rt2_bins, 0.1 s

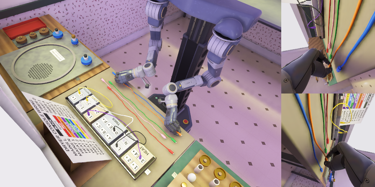R 366 -225 27, 1 -82 -58, 100 -2 4, 0, tips 14 37 125, 16 59 126, 7 44 66, -10 42 58, -22 41 53. L 376 290 27, -7 82 -57, -99 -11 -4, 0, tips 14 -37 124, 16 -59 127, 7 -44 65, -10 -42 58, -21 -41 53. Base. Camera 883 437 920, -47 -41 -78, -71 70 7

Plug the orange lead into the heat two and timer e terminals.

0 129 129 130 132 128 128 255 128 128 128 129 128 127 128 128 128 128 128 128 128 128 128 129 128 130 124 128 128 255 128 126 128 128 129 128 128 128 129 128 128 128 128 128 128 128 128 128
